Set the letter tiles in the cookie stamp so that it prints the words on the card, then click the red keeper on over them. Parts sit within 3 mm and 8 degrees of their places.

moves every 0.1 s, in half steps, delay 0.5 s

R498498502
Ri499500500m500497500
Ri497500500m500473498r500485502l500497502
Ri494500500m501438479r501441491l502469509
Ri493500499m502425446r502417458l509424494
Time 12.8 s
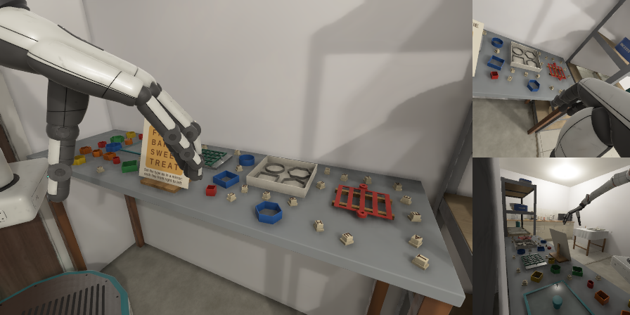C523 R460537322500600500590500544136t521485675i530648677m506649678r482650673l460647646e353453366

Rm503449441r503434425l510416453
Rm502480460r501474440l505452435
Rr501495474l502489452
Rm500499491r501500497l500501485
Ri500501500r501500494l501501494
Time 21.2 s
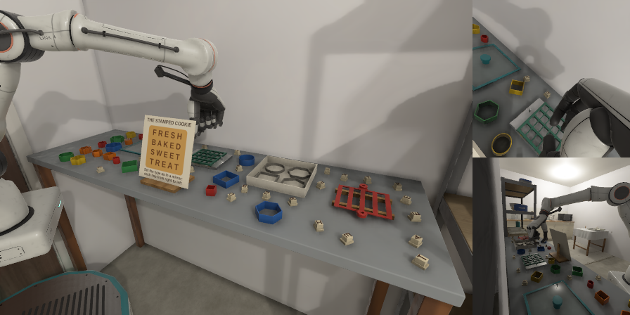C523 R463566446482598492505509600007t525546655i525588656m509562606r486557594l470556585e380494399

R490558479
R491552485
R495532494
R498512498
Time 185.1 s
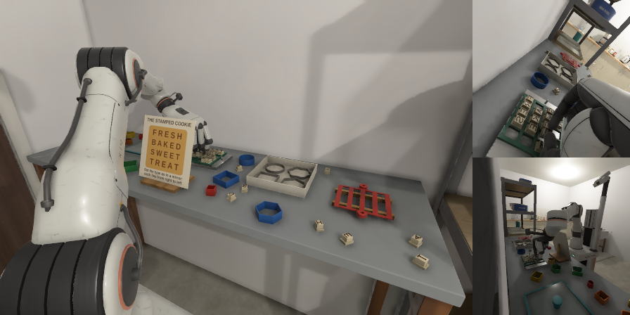C523 R462585457513599497585487449000t525551655i526580657m509564589r486561580l469559572e438509370

R504502493512500505500
R502500494509500505500
hold
R500500497
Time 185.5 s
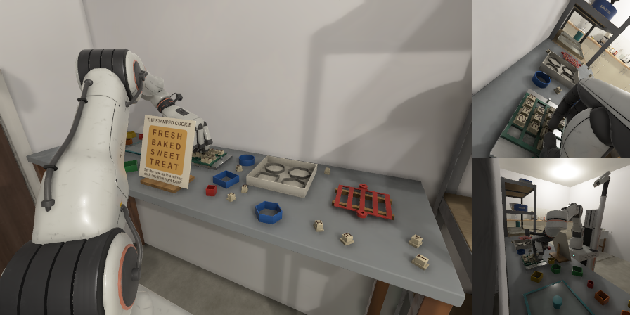C523 R462586457512599497585488449000t524551655i526580657m509564589r486561580l469559572e438510370

hold
Rt500505498i501494496
Rt500502499i501498499
R500500497500498500500t500499500i500501500
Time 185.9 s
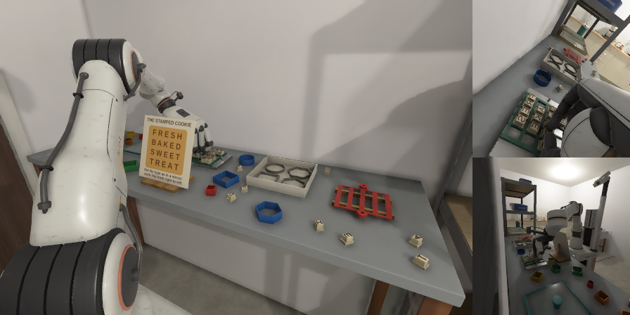C523 R462586457509600503585494448000t524551655i526580657m509564589r486561580l469559572e439505367

R501500498500496500500t500498500
R501494498t500499500
R500474497t500498501i500501500
R501450496500504500500t500495501i499506500m500499503r500499502l500499502
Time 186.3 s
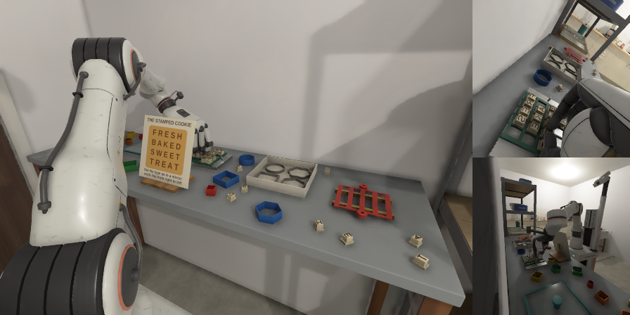C523 R462586457509600504585494448000t524551655i526580657m509564589r486561580l469559572e439505367

R504422495i499507499m500498509r500496505l501498505
R509406495t500497500m500497511r500496506l501498508
R520392485500498500500m499499510r500498508
R532394472m499500503
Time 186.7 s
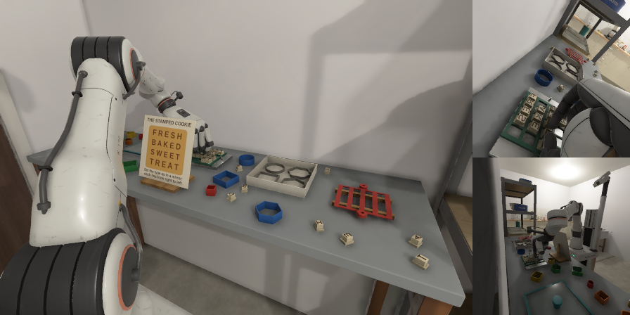C523 R462585457509600503586494450001t524550654i526581657m509564589r486561580l469559572e439504366

R550404453503496500500i500499500m500500503r500500503l500500502
R561424436503492500500t500501500i500499500m500500503r500500503l500500502
R571446419502492501500r500500503l500500502
R572466411502492501500m500501502r500500503l501500502
